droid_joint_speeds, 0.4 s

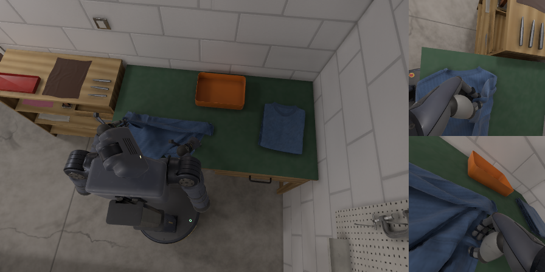R joints -19 12 -22 111 -28 -67 59, 363 -196 817, 0 0 -100, 88 -48 0, 22, tips 14 24 125, 21 63 126, 4 60 125, -12 63 121, -28 65 109. L joints -12 19 -4 125 17 -80 144, 450 223 962, 71 -54 -45, 12 -54 83, 0, tips 17 -46 122, 23 -56 127, 4 -46 125, -13 -47 121, -27 -49 110. Torso joints 851. Base. Camera -160 -303 2361, 36 2 -93, 6 -100 0

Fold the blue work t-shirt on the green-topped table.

[-0.01, 0.00, 0.00, 0.01, 0.00, 0.00, 0.00, 0.96, 0.000, 0.011, 0.000, 0.000, -0.016, 0.000, 0.000, -0.015, 0.000, 0.000, -0.012, 0.000, 0.000, -0.018, 0.000, 0.00, 0.00, 0.00, 0.00, 0.00, 0.00, 0.00, 1.00, 0.000, 0.000, 0.000, 0.000, 0.000, 0.000, 0.000, 0.000, 0.000, 0.000, 0.000, 0.000, 0.000, 0.000, 0.000, 0.000, 0.000, 0.000, 0.000]
